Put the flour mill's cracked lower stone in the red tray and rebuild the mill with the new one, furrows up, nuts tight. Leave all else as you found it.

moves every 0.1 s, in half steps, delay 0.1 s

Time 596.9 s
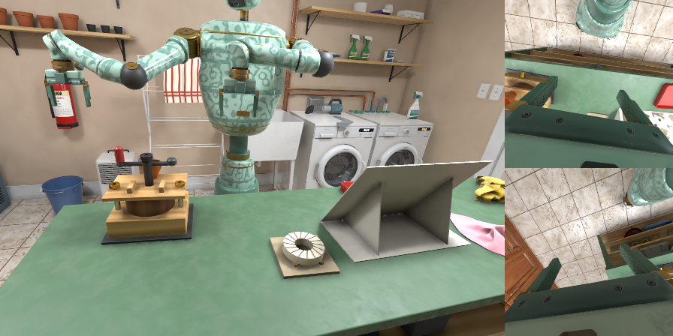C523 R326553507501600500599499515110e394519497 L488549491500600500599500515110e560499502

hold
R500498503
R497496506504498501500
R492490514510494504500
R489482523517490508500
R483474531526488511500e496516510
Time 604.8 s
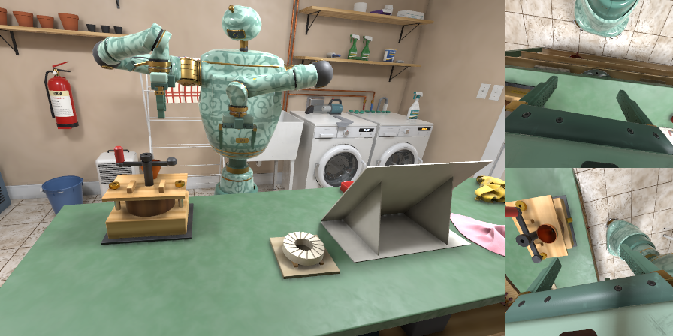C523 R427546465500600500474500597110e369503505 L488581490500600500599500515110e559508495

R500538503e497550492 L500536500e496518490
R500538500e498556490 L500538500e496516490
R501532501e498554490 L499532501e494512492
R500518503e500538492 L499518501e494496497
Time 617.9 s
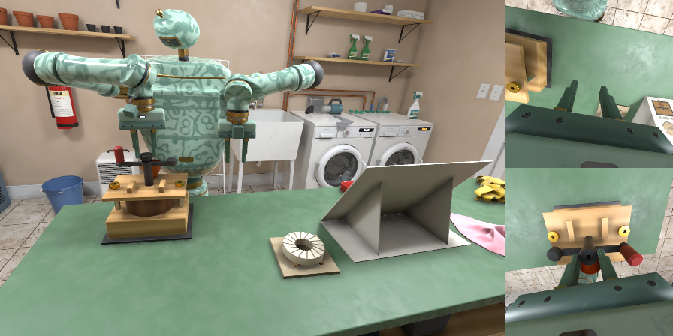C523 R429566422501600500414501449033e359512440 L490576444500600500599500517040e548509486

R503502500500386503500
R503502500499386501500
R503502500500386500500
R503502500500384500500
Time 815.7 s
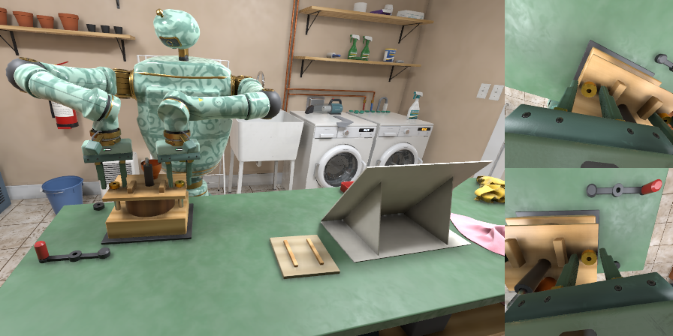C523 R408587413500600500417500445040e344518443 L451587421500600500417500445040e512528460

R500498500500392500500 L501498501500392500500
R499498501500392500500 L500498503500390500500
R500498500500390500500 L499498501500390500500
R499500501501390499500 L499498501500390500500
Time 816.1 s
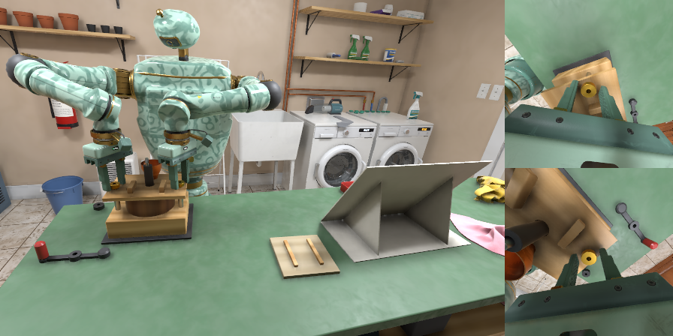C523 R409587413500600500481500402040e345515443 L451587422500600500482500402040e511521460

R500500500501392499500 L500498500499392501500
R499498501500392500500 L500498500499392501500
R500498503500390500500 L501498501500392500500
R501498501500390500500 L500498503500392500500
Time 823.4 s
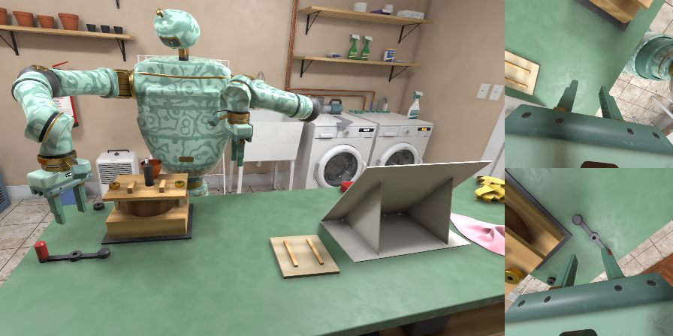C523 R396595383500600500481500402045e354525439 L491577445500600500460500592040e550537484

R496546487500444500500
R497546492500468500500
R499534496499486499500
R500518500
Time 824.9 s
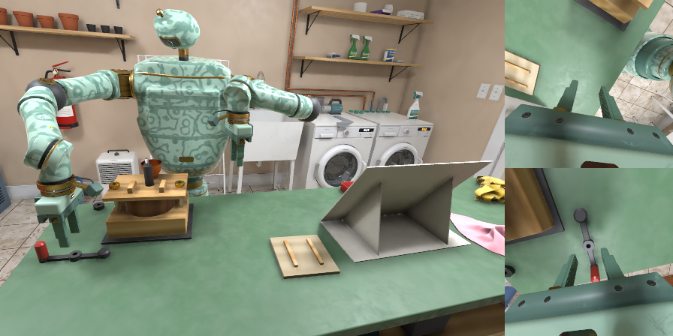C523 R395608380500600500517500401045e357532438 L491577445500600500460500592040e550537484

R500550500
R501554501
R501548501
R500532500
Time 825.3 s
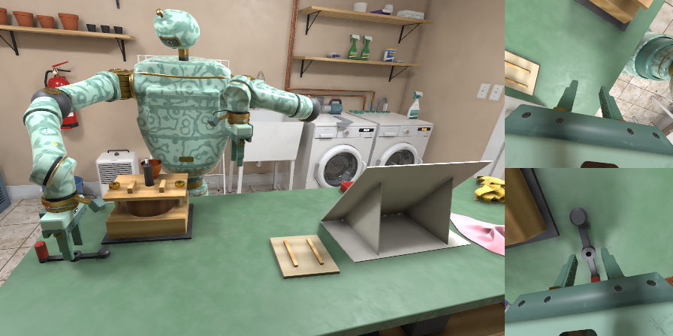C523 R395618380500600500517500401045e359537438 L491577445500600500460500592040e550537484

R500514500
hold
hold
hold
R499498501500500500460
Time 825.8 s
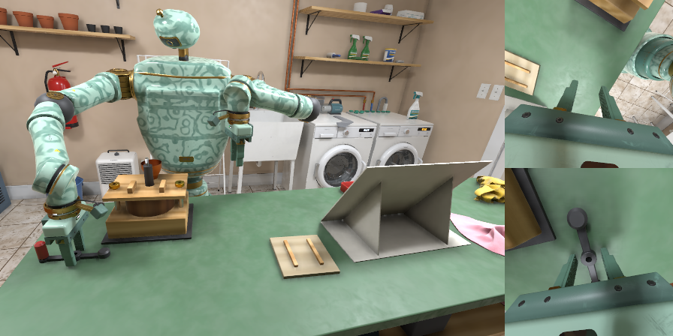C523 R395621380500600500517500401045e360540438 L491577445500600500460500592040e550537484

R499498501500500500460
R500500500500500500473
hold
hold
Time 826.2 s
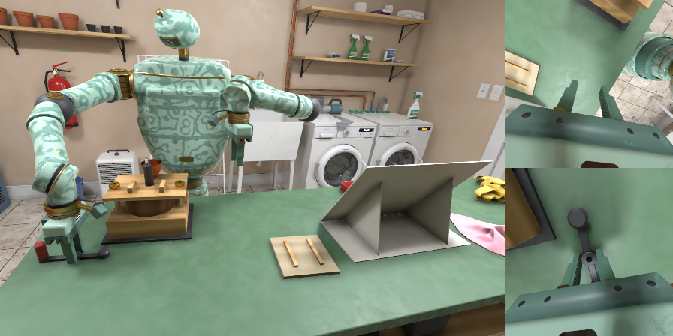C523 R395621380500600500517500401028e360540438 L491577445500600500460500592040e550537484

hold
R499486501
R500468503
R503438506
R507416510
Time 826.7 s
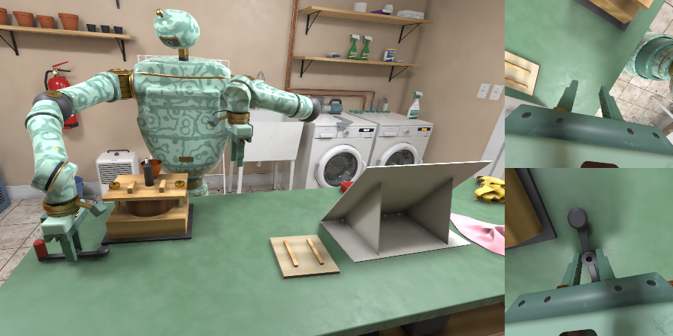C523 R395618380500600500517500401028e359538438 L491577444500600500460500592040e550537484

R513402518
R519400527
R526400534
R530402541
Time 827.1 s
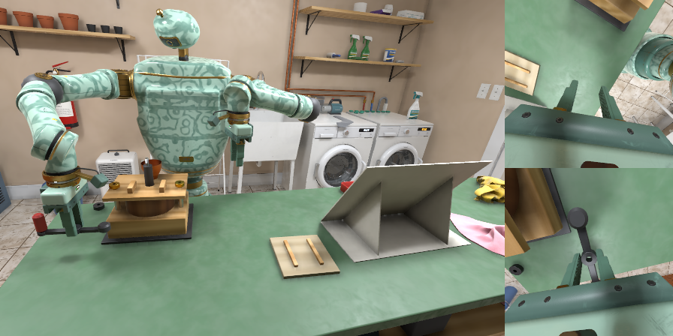C523 R398600384500600499517499401028e354526439 L491577445500600500460500592040e550537484

R533406546
R536410549
R540412553
R543416556
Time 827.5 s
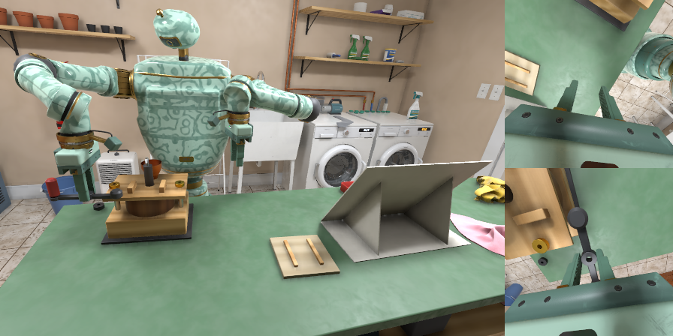C523 R404581392500600499517499401028e351514441 L491577445500600500460500592040e550537484

R547420560
R549426565
R550432566
R553438569
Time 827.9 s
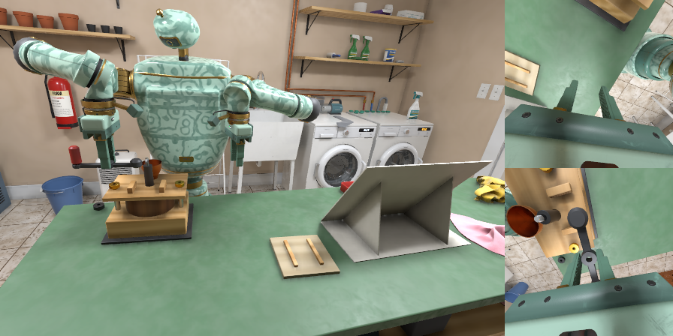C523 R414564404500600500517500401028e353505443 L491577445500600500460500592040e550537484

R557448573
R554464573
R543492556
R526514537
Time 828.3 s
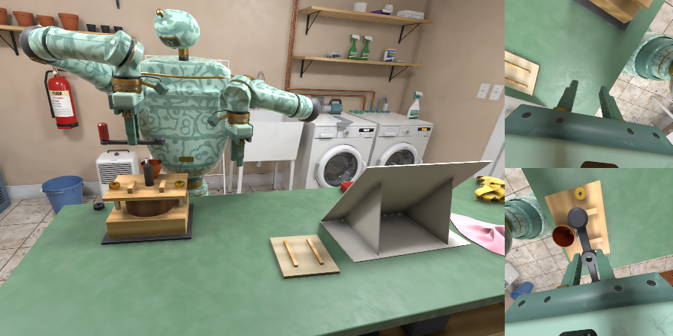C523 R427554421500600500517500401028e359498444 L491577445500600500460500592040e550537484

R513518518
R504508507
hold
hold
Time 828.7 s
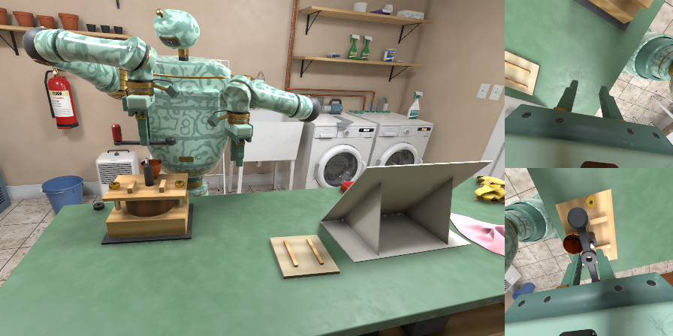C523 R429557424500600500517500401028e359499444 L491577445500600500460500592040e550537484

hold
R500508500
R500518497
R501526493
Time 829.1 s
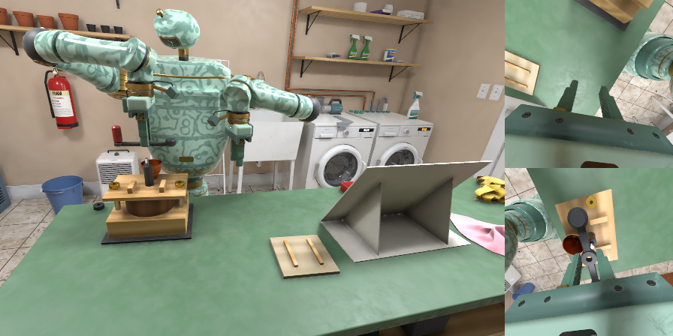C523 R429559423500600500517500401028e359501443 L491577445500600500460500592040e550537484

R503530491
R501532496
R499528499
R499518501
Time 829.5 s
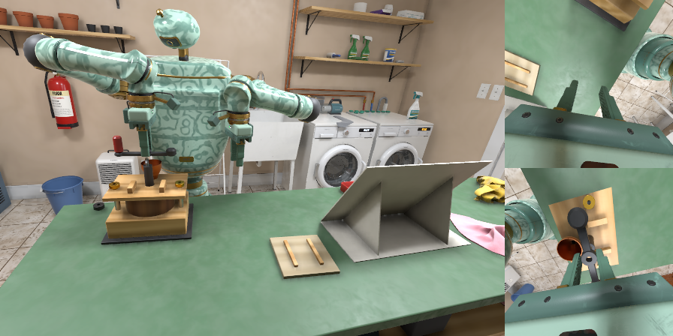C523 R430566422500600500517500401028e360504442 L491577445500600500460500592040e550537484

R500510503
R501504501
hold
hold
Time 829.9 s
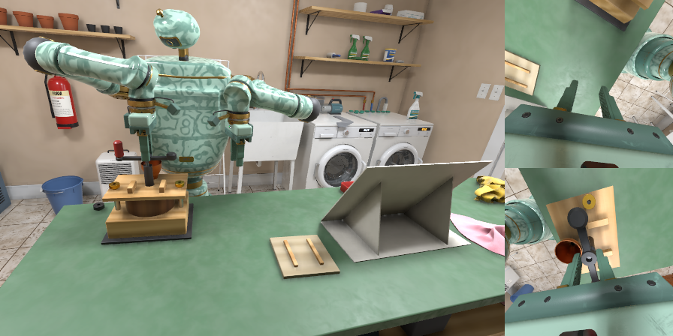C523 R430568422500600500517500401028e360505441 L491577445500600500460500592040e550537484

hold
R499512501
R499524501
R499522501
R500512500
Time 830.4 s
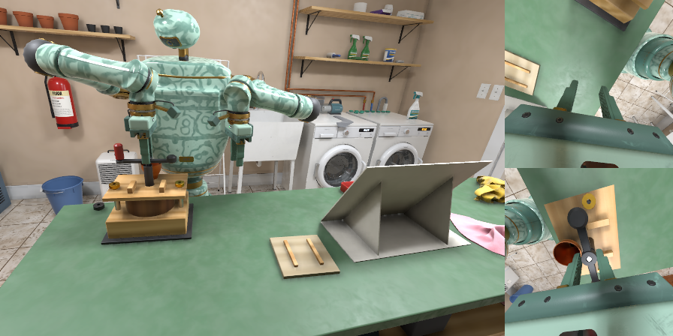C523 R430570422500600500517500401028e360507441 L491577445500600500460500592040e550537484

hold
hold
hold
R500504503500500500517
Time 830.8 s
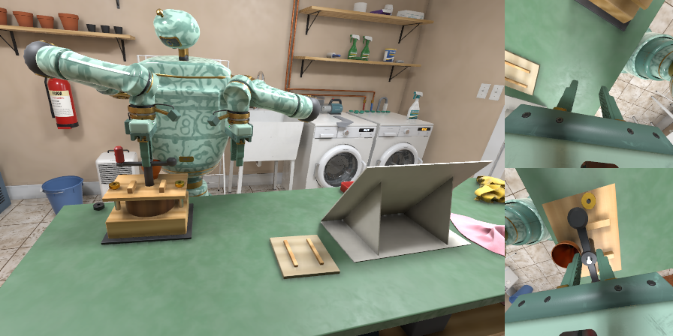C523 R430572422500600500517500401028e360508441 L491577445500600500460500592040e550537484

hold
hold
hold
R500498500
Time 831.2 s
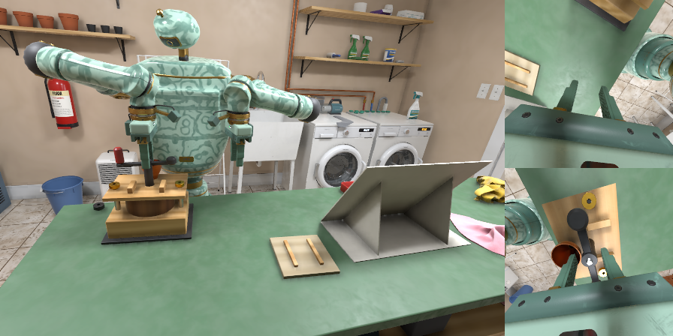C523 R430572422500600500517500401045e360508441 L491577445500600500460500592040e550537484

R500492500
R500482500
R499466501
R496450504
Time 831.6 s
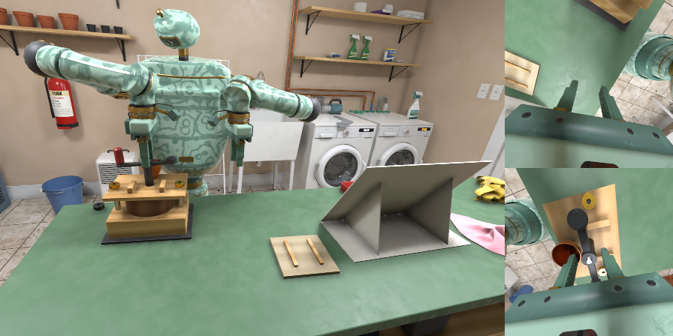C523 R430571422500600500517500401045e360507441 L491577445500600500460500592040e550537484

R485434516500498500500
R468428530500494500500
R444444546500486500500
R426470553501480501500
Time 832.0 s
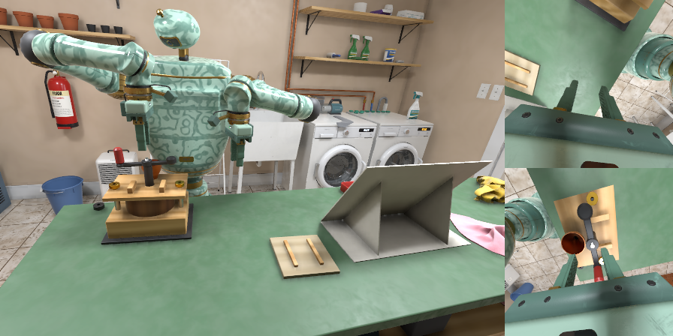C523 R425557426500600500520500402045e353499446 L491577445500600500460500592040e550537484

R414504550501476501500
R413534543501474501500
R418558532501472501500
R424572523501472501500
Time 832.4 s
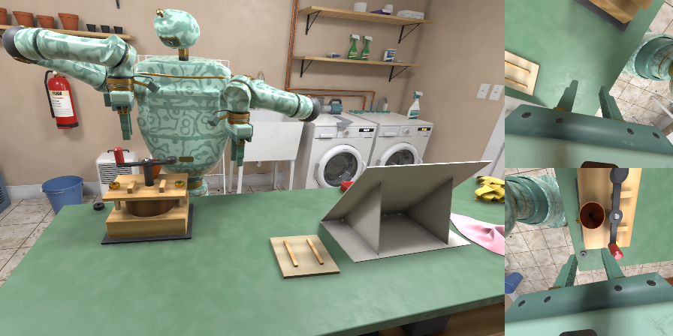C523 R410558435500600499535499406045e339500450 L491577445500600500460500592040e550537484

R431580516503472500500
R436584510503472500500e448538525
R442588505500472500500
R448588502500474500500
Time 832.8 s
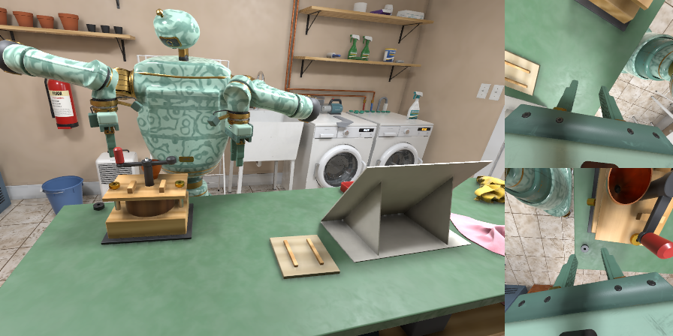C523 R395574438500600500553500415045e325509456 L491577445500600500460500592040e550537484

R450590499500474500500
R455594498500476500500
R460594495500480500500
R465590493499486501500
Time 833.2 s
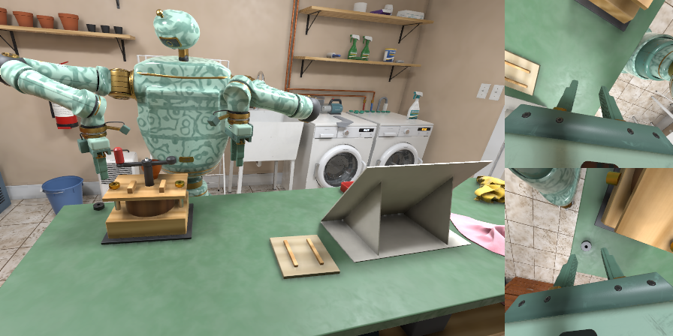C523 R384594438501600501568500427045e318518460 L491577445500600500460500592040e550537484

R474574495
R484556496
R493532499
R497512500
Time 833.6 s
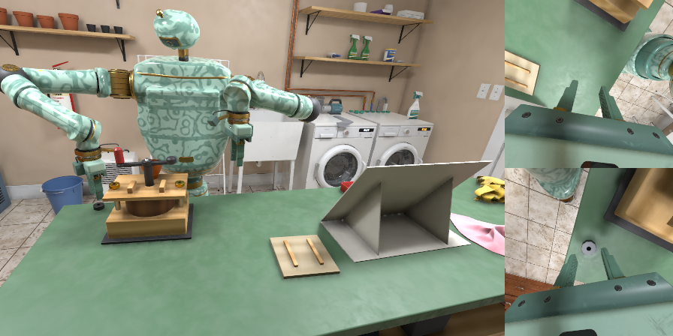C523 R378611437500600500573500432045e317526460 L491577445500600500460500592040e550537484

hold
hold
hold
R501510501
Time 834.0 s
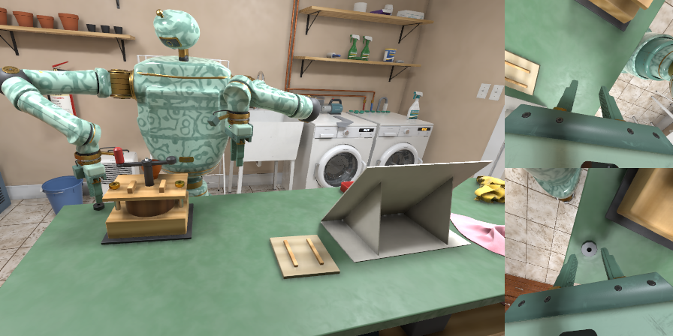C523 R378612437500600500573500431045e317527460 L491577445500600500460500592040e550537484

R501520501
R501534501
R501540501
R501530501
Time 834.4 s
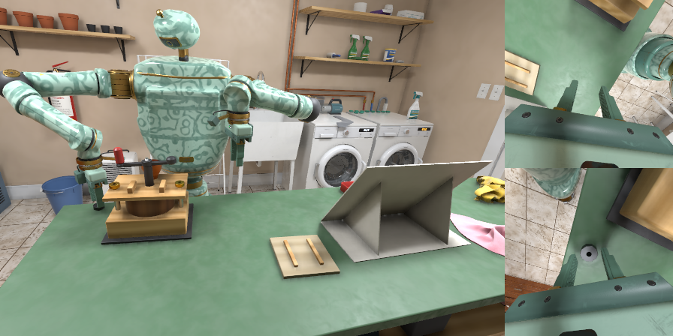C523 R379618437500600500573500431045e318529459 L491577445500600500460500592040e550537484

R500514500
hold
hold
R501498501500498500460
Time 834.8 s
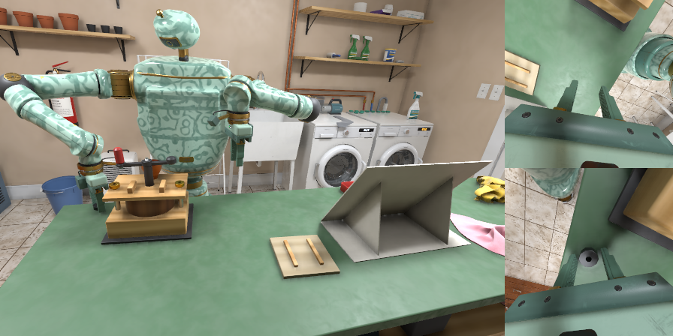C523 R379621437500600500573500431045e319531458 L491577445500600500460500592040e550537484

R501498501500498500460
R499500501500500500460
R499500501
hold
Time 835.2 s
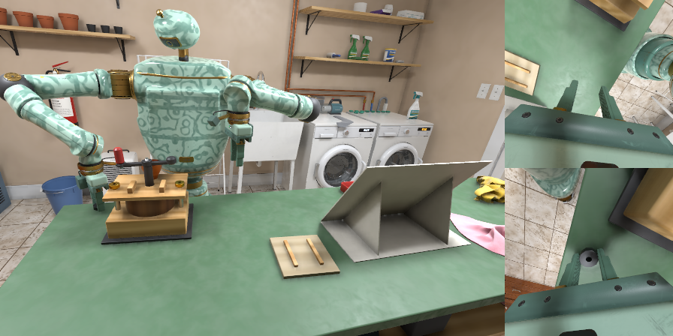C523 R379621437500600500573500432032e319531458 L491577445500600500460500592040e550537484

hold
R500486500
R501468501
R504442501500498500500
R507420504500494500500e493460510
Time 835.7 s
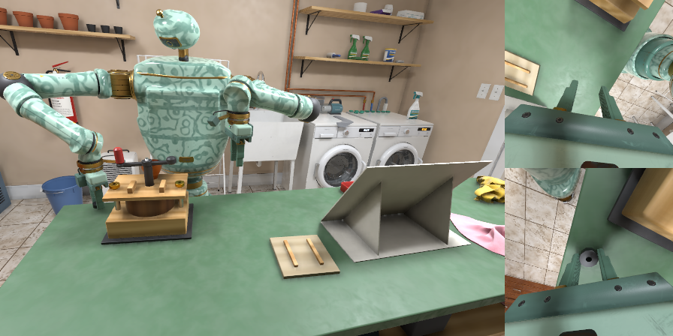C523 R379616437500600500573500432032e318528459 L491577445500600500460500592040e550537484

R517406505500486500500e496450507
R526402508500480500500e508448500
R537402508501474501500
R545404508501472501500
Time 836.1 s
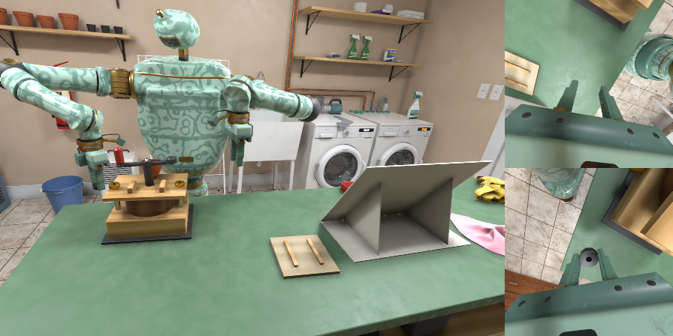C523 R382599438500600499579499439032e317520460 L491577445500600500460500592040e550537484

R554410505503470500500
R559414502501470499500
R565418497500470500500
R569422492500470500500
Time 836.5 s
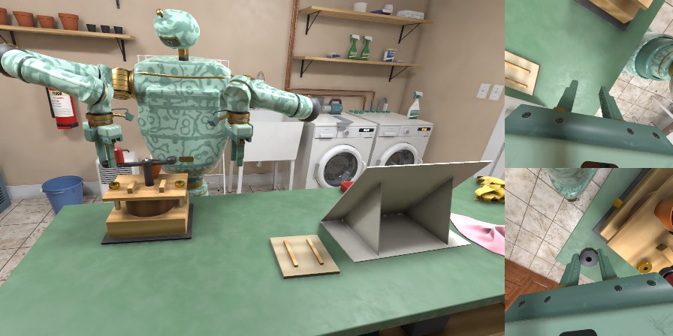C523 R393580438500600500590500457032e324509456 L491577445500600500460500592040e550537484

R575426487500470500500
R576430479500470500500
R578434472500470500500
R577440464500474500500
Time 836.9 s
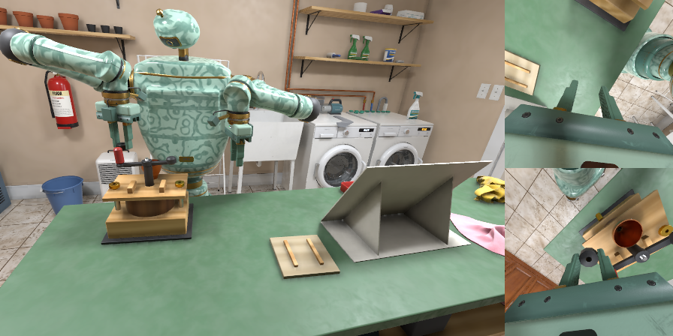C523 R408564436500600500598500478032e338499451 L491577445500600500460500592040e550537484

R576452454499480499500
R573464448499486499500
R555488456499492499500
R535508467
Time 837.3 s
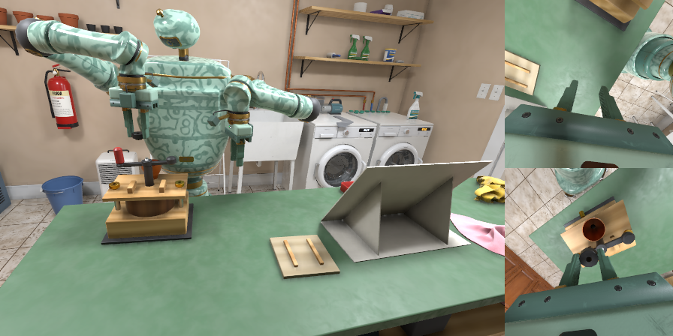C523 R425553427500600501600500493032e355494447 L491577445500600500460500592040e550537484

R514514483
R503508494
hold
hold
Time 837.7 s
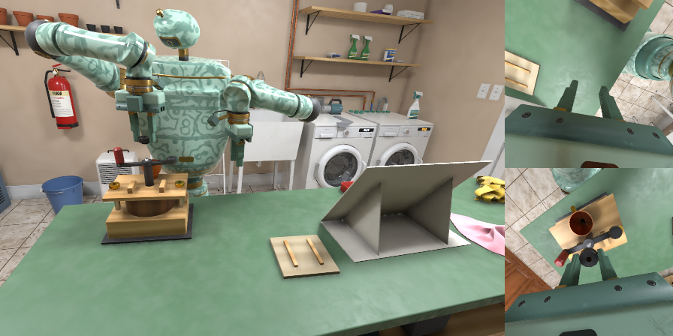C523 R429555422500600500600500495032e361495445 L491577445500600500460500592040e550537484

hold
R499508501
R499518501
R500528503
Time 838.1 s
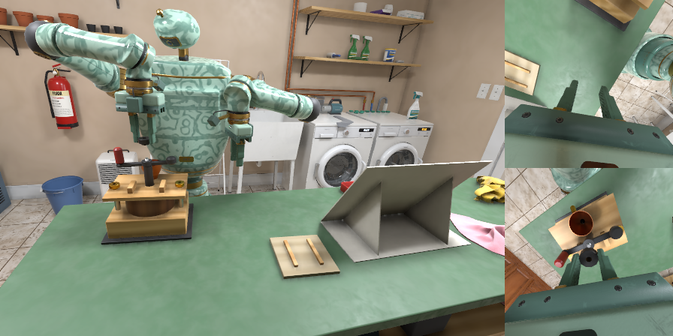C523 R429557422500600500600500495032e360496445 L491577445500600500460500592040e550537484

R501534501
R500538500
R500536500
R499524501
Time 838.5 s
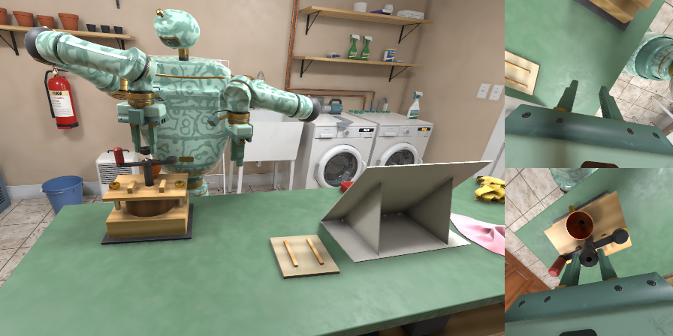C523 R429565422500600500600500495032e360500443 L491577445500600500460500592040e550537484

R500514503
hold
hold
R500502503500518500500
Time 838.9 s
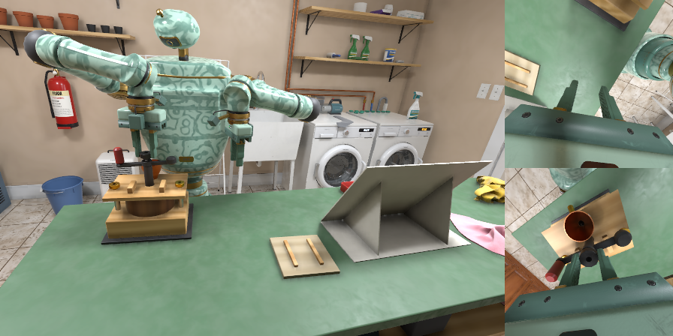C523 R429566422500600500600500494032e360501443 L491577445500600500460500592040e550537484

R500502503500538500500
R501502501500560500500
R501502501500578500500
R501502501500594500500
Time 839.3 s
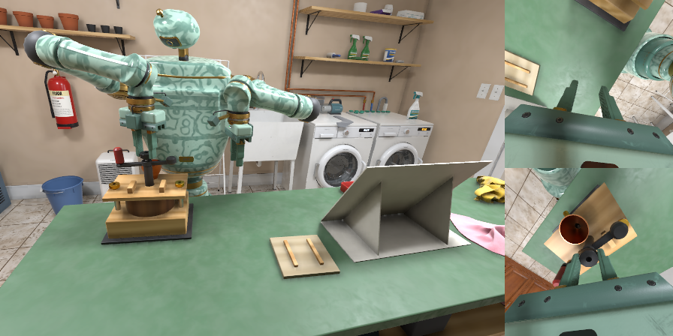C523 R429566422500600500590500456032e360502443 L491577445500600500460500592040e550537484

R501502501500606500500
R501502501500612500500
R503502500499612501500
R503502500499614501500
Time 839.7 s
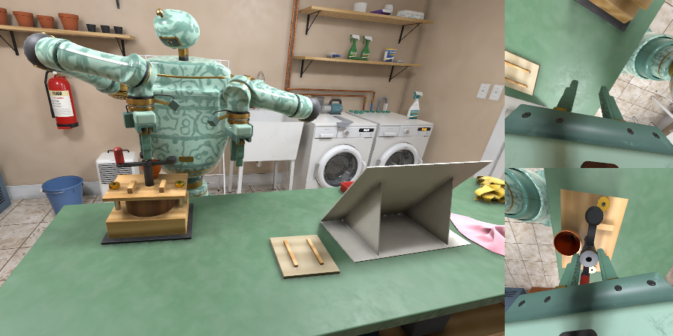C523 R429566422500600501541500409032e360503442 L491577445500600500460500592040e550537484

R503502500499614499500
R503502500499612499500
R503502500497612500500e501504499
R501502499497614500500
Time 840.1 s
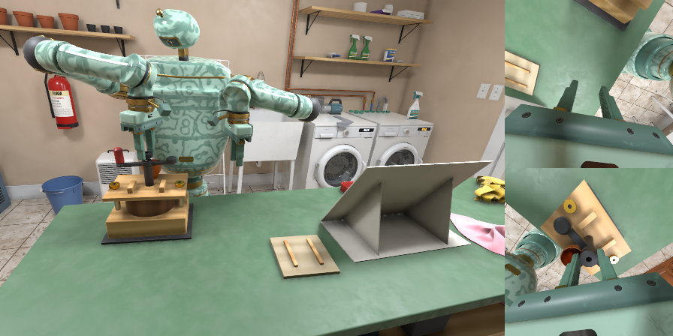C523 R429566422500600501462501407032e360505442 L490577445500600500460500592040e550537484

R501502499499614501500
R501502499499614501500
R501502499499614501500
R501502499499612501500
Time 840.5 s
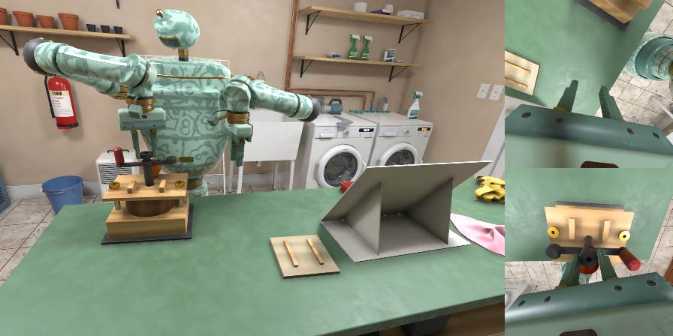C523 R429566422501600501403501475032e359507441 L491577445500600500460500592040e550537484

R501502499499612501500
R501502499499614501500
R501502499499614501500
R501502499499612501500
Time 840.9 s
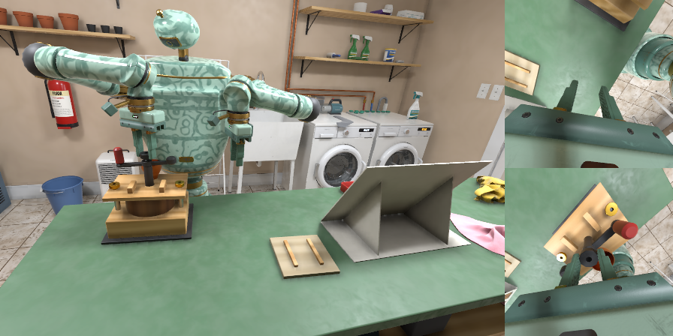C523 R429566422501600500410500544032e359509441 L491577445500600500460500592040e550537484

R500502500499612501500
R500502500500614500500
R500502500500606500500
R500496500500568500500
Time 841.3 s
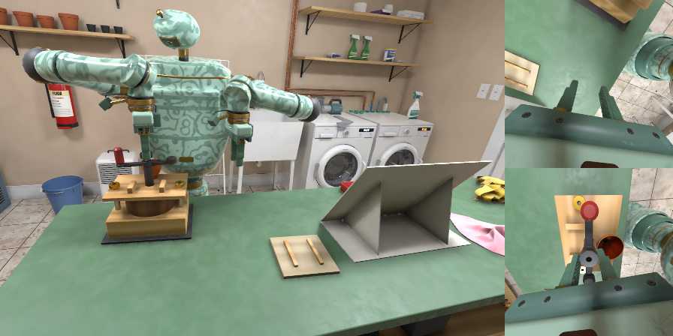C523 R429567422500600500479500598032e359513440 L491577445500600500460500592040e550537484

R500492500500526500500
hold
hold
R500494500500500500514
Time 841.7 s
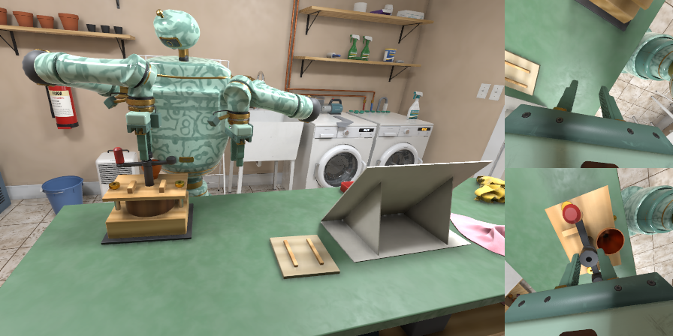C523 R429567422500600501490499600032e359513440 L491577445500600500460500592040e550537484

R500496500500494500500
R500496500500454500500
R501500501500412500500
R501500501500392500500
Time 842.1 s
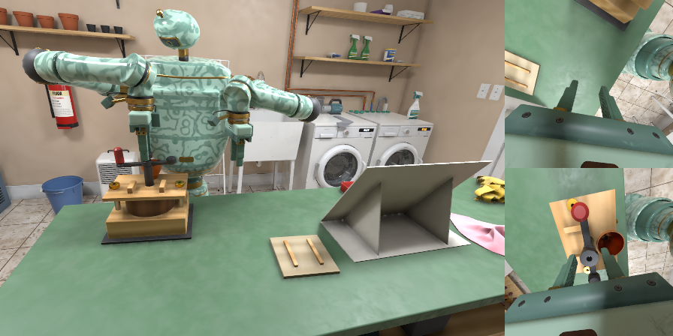C523 R429566422500600500459500591046e359511440 L491577445500600500460500592040e550537484

R499500501500388500500
R499498501500386500500
R499500501500388500500
R499498501500386500500
